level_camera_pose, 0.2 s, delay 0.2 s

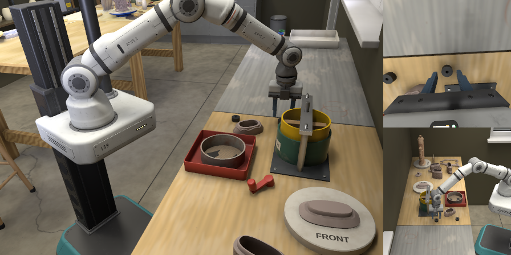R 302 552 998, 1 100 0, 96 -1 -28, 47. Base. Camera 594, -3 51 86, 100 6 0
R576638499501600500596499472047 B500500500

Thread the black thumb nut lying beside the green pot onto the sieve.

R576639499500600499598500478047
